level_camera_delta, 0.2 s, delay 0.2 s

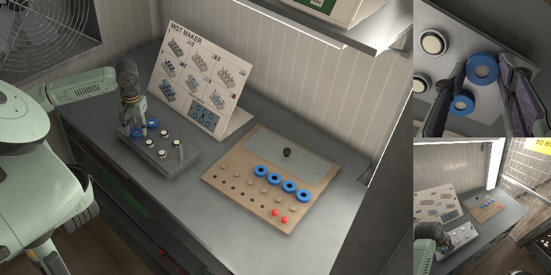R -249 1010 1035, 0 100 0, -96 0 28, 42. Camera 1074, 0 71 70, 100 0 0

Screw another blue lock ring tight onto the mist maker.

R500499499500551500515
